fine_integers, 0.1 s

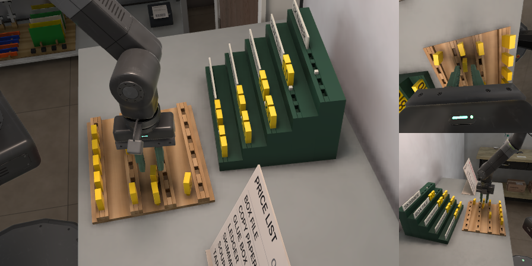R 335 -343 75, 0 0 -100, -85 53 0, 26. Base. Camera 49 -1020 901, 36 60 -72, 82 -57 -6
33470,-34287,7512,15174,-27483,-19,2582,0,0,0

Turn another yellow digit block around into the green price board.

33449,-34264,7046,15054,-27550,-38,2582,0,-1,0
